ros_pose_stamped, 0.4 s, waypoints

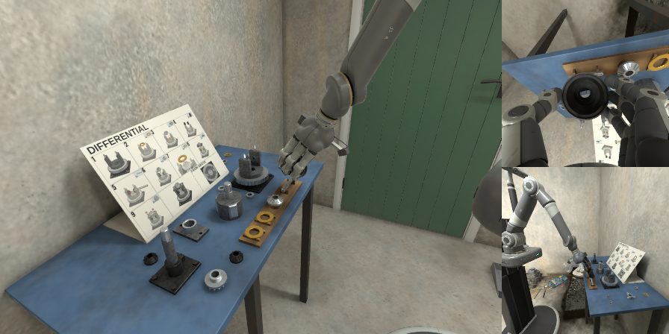R 606 117 116, 47 8 -88, -16 99 1, 80, tips 0 -53 176, 30 41 178, 0 50 178, -30 37 178. Base. Camera 82 676 520, 71 -52 -47, -61 -79 -7
pose: {position: {x: 0.6060, y: 0.1172, z: 0.1164}, orientation: {x: -0.078, y: 0.966, z: 0.023, w: 0.247}}
gripper: {position: 0.0796}
thumb: {thumb_x: 0.0000, thumb_y: -0.0529, thumb_z: 0.1759}
index: {index_x: 0.0303, index_y: 0.0412, index_z: 0.1778}
middle: {middle_x: 0.0000, middle_y: 0.0500, middle_z: 0.1783}
ring: {ring_x: -0.0303, ring_y: 0.0369, ring_z: 0.1776}
base: {forward: 0.0000, left: 0.0000, turn_left: 0.000}

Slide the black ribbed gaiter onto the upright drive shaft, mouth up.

pose: {position: {x: 0.5911, y: 0.2633, z: 0.1463}, orientation: {x: 0.108, y: 0.988, z: -0.013, w: 0.110}}
gripper: {position: 0.0658}
thumb: {thumb_x: 0.0000, thumb_y: -0.0374, thumb_z: 0.1741}
index: {index_x: 0.0303, index_y: 0.0341, index_z: 0.1768}
middle: {middle_x: 0.0000, middle_y: 0.0334, middle_z: 0.1763}
ring: {ring_x: -0.0303, ring_y: 0.0338, ring_z: 0.1765}
base: {forward: 0.0001, left: 0.0000, turn_left: 0.000}
